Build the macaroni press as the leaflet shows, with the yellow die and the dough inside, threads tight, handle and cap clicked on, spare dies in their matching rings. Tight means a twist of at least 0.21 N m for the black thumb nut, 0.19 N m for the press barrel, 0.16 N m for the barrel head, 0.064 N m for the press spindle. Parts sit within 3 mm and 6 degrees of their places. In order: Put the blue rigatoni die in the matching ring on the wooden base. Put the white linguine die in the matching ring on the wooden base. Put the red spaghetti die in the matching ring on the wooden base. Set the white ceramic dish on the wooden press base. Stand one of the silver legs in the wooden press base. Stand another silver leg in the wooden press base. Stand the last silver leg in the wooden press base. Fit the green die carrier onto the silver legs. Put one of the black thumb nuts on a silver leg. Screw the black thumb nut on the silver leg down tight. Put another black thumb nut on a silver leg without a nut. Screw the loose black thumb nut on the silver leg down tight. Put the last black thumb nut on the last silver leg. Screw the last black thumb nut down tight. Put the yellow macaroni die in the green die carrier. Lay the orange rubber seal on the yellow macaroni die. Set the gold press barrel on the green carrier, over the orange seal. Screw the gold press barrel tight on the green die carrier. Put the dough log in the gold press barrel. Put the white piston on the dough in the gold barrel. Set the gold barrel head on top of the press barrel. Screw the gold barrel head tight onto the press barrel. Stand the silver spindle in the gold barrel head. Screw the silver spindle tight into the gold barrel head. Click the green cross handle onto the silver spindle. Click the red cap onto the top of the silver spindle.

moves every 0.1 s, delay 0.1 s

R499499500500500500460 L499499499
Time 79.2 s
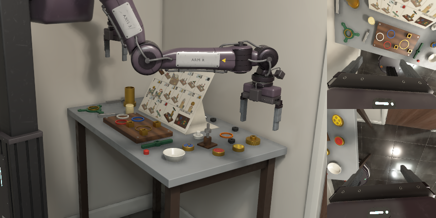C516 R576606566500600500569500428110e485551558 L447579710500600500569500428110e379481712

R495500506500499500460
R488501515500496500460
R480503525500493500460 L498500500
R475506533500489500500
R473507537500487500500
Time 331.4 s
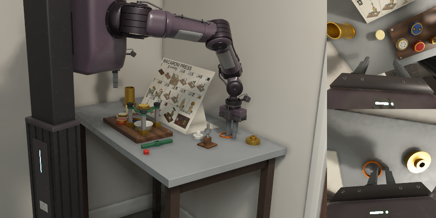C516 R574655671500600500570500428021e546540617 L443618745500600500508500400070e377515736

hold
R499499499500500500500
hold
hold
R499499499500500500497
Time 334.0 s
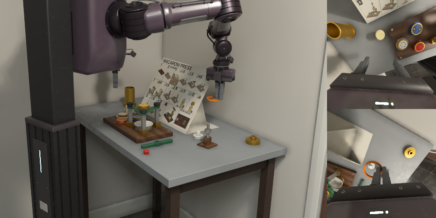C516 R557612673500600501589500455006e550515604 L443618745500600500508500400070e378515736

R455477504499485500500
R453482505500485500500e495488510
R452487506500485501500e494489514
R451492505500486501500e494494518
R450495505500486500500e494496520
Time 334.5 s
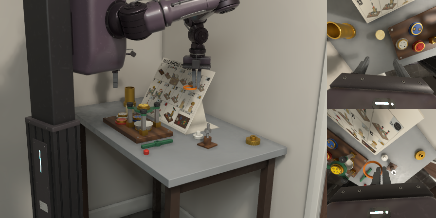C516 R532602676500600500598500482006e547508606 L443618745500600500508500400070e378515736

R449499505500486500500e492499525
R449503505500486501500e490501528
R449507505500487501500e489502529
R450511505500488500500e487503532
R452516504500490500500
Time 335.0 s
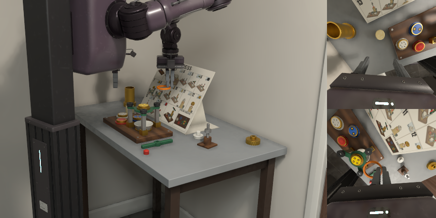C516 R504604679500600500600500508006e543507619 L443618745500600500508500400070e378515736

R454520504500491501500
R466523503500493501500
R479523501501495500500
R491518499
R498510499
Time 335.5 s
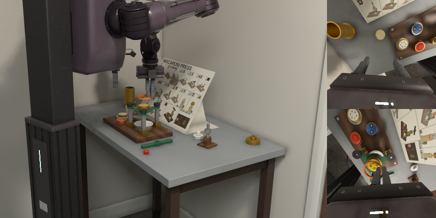C516 R486615681500600500598500522006e535514635 L443619745500600500508500400070e378515736

R500504499
hold
hold
hold
hold
R501499498
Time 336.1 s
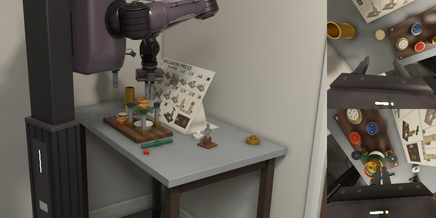C516 R486617681500600500598500521006e535516636 L443618745500600500508500400070e378515736

R502500498
hold
hold
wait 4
R499505499
R498510499
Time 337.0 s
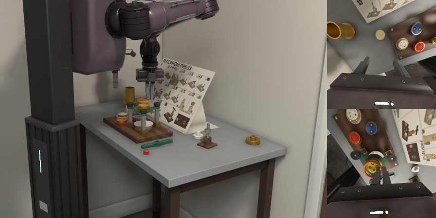C516 R486617681500600500598500521006e535516636 L443618745500600500508500400070e378515736

R499510499
R500507498e499503502
R500505498e500501501
R500504499e500501501
hold
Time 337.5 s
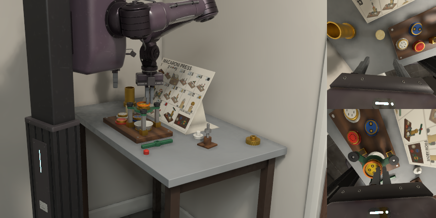C516 R486622681500600500598500521006e534518637 L443618745500600500508500400070e378515736

hold
hold
R500499498500500500510
hold
hold
hold
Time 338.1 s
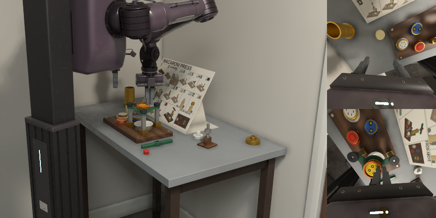C516 R486623681500600500598500521011e534518637 L443618745500600500508500400070e378515736

hold
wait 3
R502490498500501500500 L504497510500497500503
R506481497500502500500 L508494522500493500500
R520484494500505500500 L511493531500488500500
R533494489500508500500 L514494536500484500500
